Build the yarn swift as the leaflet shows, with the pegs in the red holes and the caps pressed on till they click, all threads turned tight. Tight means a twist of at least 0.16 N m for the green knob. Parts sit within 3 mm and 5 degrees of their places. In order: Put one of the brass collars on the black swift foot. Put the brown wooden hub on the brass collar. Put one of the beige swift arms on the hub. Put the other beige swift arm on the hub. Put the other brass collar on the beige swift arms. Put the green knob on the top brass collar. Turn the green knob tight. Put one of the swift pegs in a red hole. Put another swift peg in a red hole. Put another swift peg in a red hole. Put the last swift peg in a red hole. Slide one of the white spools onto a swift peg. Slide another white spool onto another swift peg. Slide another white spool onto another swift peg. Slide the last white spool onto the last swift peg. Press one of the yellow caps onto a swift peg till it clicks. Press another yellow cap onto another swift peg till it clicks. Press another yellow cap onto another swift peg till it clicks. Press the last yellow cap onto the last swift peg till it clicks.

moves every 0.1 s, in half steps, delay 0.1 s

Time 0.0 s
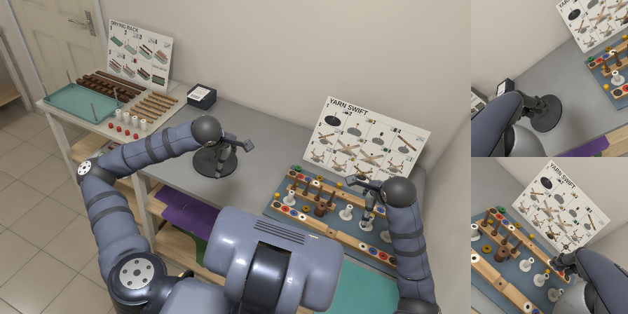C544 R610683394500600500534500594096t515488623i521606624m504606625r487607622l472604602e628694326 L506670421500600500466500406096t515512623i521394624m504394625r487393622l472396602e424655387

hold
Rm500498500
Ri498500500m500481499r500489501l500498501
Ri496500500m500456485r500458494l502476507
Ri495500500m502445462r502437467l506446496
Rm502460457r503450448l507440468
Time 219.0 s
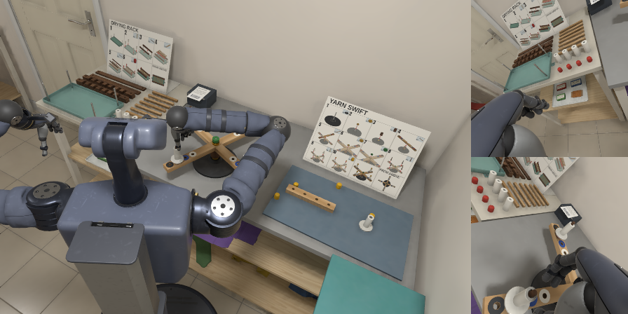C544 R464698473500600500496500600037t515521625i524573625m506573625r490540565l479539559e546659448 L356691455500600500500500400096t515512623i521394624m504394625r487393622l472396602e311673371

R602468504500512500500e580496437
R608488504500514500500
R610502504500512500500
R608510502500510500500
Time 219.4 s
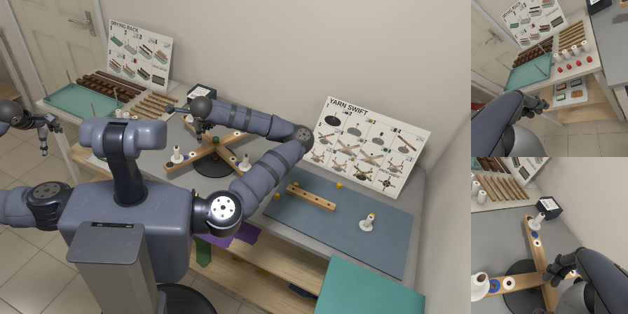C544 R485690474499600501504499600038t515520625i524573625m506573625r490540566l479539559e563658435 L356691455500600500500500400096t515512623i521394624m504394625r487393622l472396602e311673371

R608514500500510498500
R608518494500510498500
R606518490500510500500
R607518484500510500500
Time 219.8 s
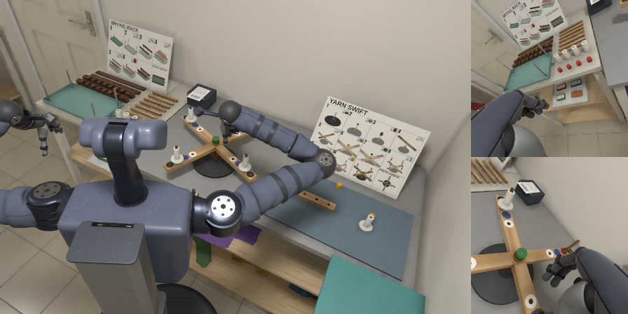C544 R509693474499600501511499599038t515520625i524573625m506573625r490540566l479539559e578666417 L356691455500600500500500400096t515512623i521394624m504394625r487393622l472396602e311673371

R607516480500508498500
R605516476498508498500
R603516474500510500500
R603518472500512500500
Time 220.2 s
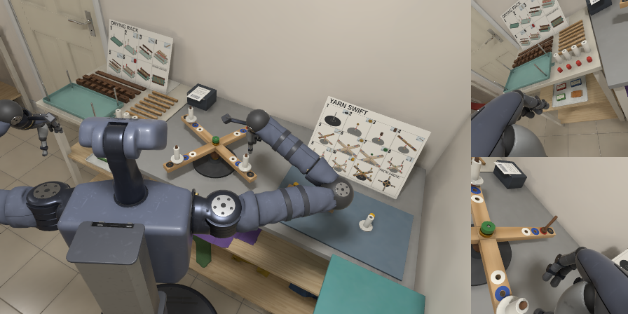C544 R532696469500600500518500598038t515520625i524573625m506573625r490540566l479539559e586673395 L356691455500600500500500400096t515512623i521394624m504394625r487393622l472396602e311673371

R603518468500514500500
R603518466500514500500e501520408
R601516464500512498500e493522416 Le498506504
R602516462500512498500e489520422
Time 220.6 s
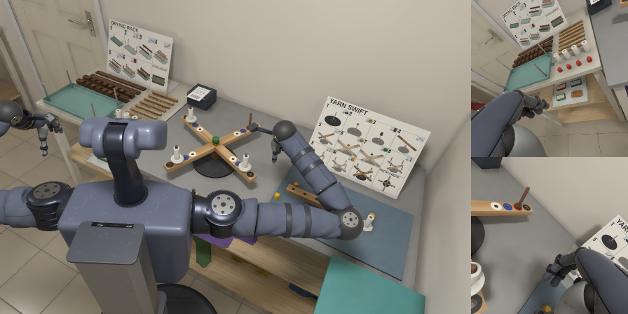C544 R555700463499600500527500596038t515520625i524573625m506573625r490540566l479539559e588677373 L356691455500600500500500400096t515512623i521394624m504394625r487393622l472396602e311673371

R600518462500512500500e487516423
R600520458500512500500e485514431 Le500494498
R600516458500512500500e482512439
R600516456500512498500e482512447
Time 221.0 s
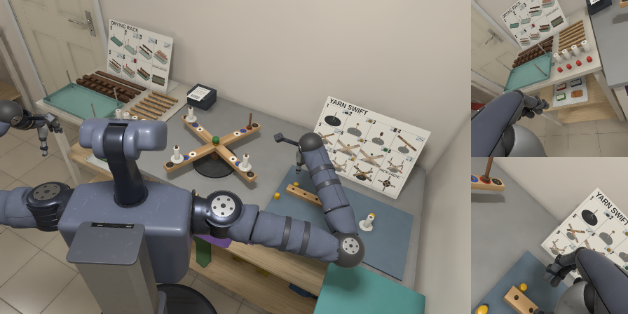C544 R576704454499600500535500593038t515520625i524573625m506573625r490540566l479539559e585681356 L356691455500600500500500400096t515512623i521394624m504394625r487393622l472396602e311673371

R598518454498510498500e484512457
R598516456500510500500e484510459
R598518456500512500500e485506465
R598518456500512498500e489508478
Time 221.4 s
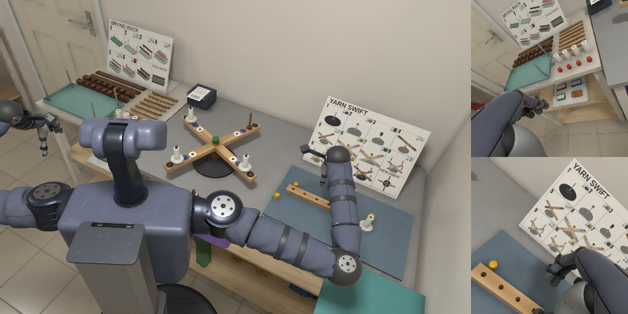C544 R598708445499600500543500590038t515520625i524573625m506573625r490540566l479539559e582683346 L356691455500600500500500400096t515512623i521394624m504394625r487393622l472396602e311673371

R598518456500510498500
R598520456500512500500
R596526456500512500500
R594532458500512498500
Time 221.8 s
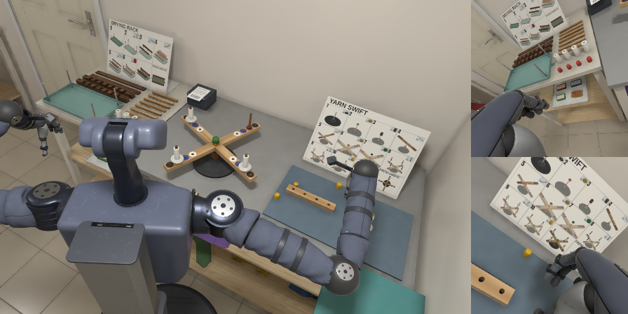C544 R620712435499600500551500586038t515520625i524573625m506573625r490540566l479539559e580684342 L356691455500600500500500400096t515512623i521394624m504394625r487393622l472396602e311672371

R588540459500514498500e500510502
R571550467
R553556476
R529548487
